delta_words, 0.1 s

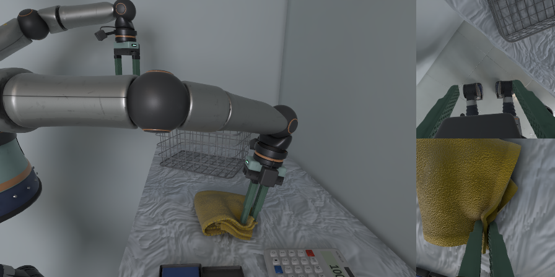R 100 338 571, -23 97 -2, 97 23 9, 8. L -257 89 935, 0 100 0, 76 0 -64, 80. Camera 361, 1 26 96, 100 -3 0

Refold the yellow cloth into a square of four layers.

R left 4 down 1 tipaway 0 close 2 L right 0
